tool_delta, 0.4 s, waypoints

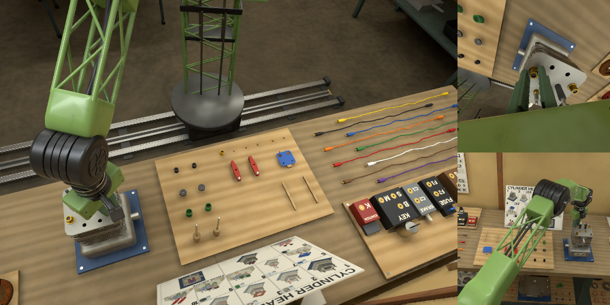R -220 672 249, 0 100 0, -51 0 -86, 17. Base. Camera 864, 8 85 53, 100 -9 0

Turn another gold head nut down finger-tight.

R500501500500500503483 B500500500
